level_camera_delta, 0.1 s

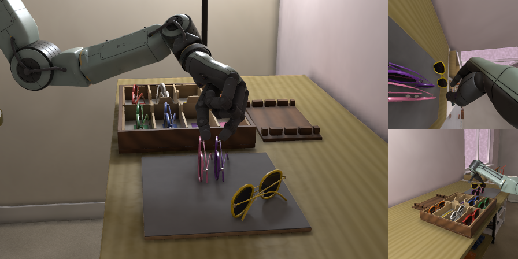R 41 351 938, -21 67 -71, 88 -20 -44, 7, tips 20 38 148, 21 75 150, 8 53 89, -13 48 80. Base. Camera 467, 0 35 94, 100 0 0

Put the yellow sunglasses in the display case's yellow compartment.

R520500454499510499499t500500500i500501500m500500500r500500499 B500500500
